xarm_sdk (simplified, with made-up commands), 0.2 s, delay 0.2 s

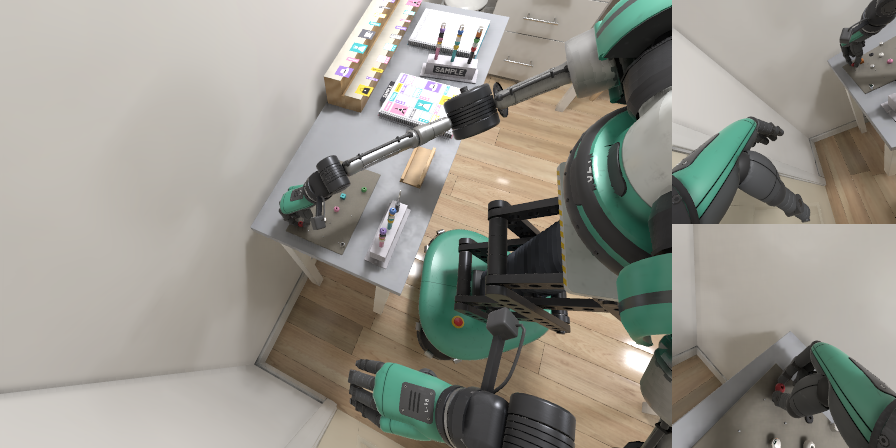R 636 49 821, 0 10 -100, 100 9 1, 2, tips 15 34 125, 15 60 126, 6 43 75, -10 40 66, -21 39 60. L 355 347 1017, 0 0 -100, -100 0 0, 96, tips 15 12 123, 21 -106 124, 4 -106 125, -13 -107 122, -28 -104 102. Base. Camera 405 320 1537, 17 -36 -92, -97 -22 -10
right.set_servo_cartesian([635.7, 49.5, 821.1, 179.7, -5.7, 95.3])
right.set_gripper_position(20)
right.move_thumb(14.5, 34.4, 124.9)
right.move_index(15.5, 60.1, 126.0)
right.move_middle(6.2, 43.3, 74.5)
right.move_ring(-10.2, 39.8, 66.2)
right.move_little(-21.3, 39.0, 59.5)
left.set_servo_cartesian([355.3, 347.0, 1016.7, 180.0, 0.0, -90.0])
left.set_gripper_position(850)
left.move_thumb(15.0, 12.0, 123.1)
left.move_index(21.1, -105.7, 124.2)
left.move_middle(4.0, -106.2, 125.3)
left.move_ring(-12.6, -106.9, 121.5)
left.move_little(-28.2, -104.4, 102.2)
base.move(0.0, 0.0, 0.0)

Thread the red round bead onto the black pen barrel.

right.set_servo_cartesian([635.7, 49.5, 821.4, 179.8, -5.7, 95.3])
right.set_gripper_position(0)
right.move_thumb(15.7, 42.4, 122.8)
right.move_index(16.9, 53.2, 123.5)
right.move_middle(6.2, 43.4, 69.3)
right.move_ring(-10.1, 39.8, 61.6)
right.move_little(-20.3, 39.0, 56.5)
left.set_servo_cartesian([355.5, 347.0, 1016.7, 180.0, 0.0, -90.0])
base.move(0.1, 0.0, 0.0)
